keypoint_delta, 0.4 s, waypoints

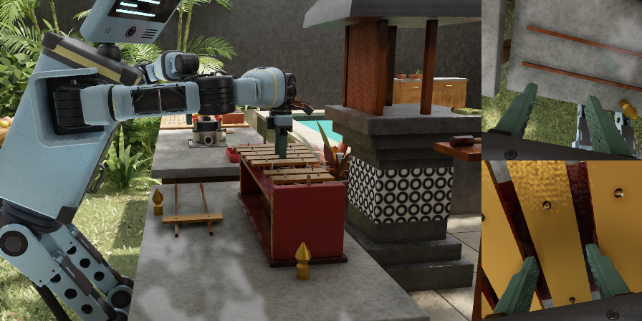R 120 289 1414, 0 100 1, 14 1 -99, 54. L -195 226 1729, 0 100 -1, 14 -1 -99, 54. Base. Camera 506, 0 22 98, 100 1 0

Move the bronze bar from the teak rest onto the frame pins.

R458484495 L500500500 B500500500
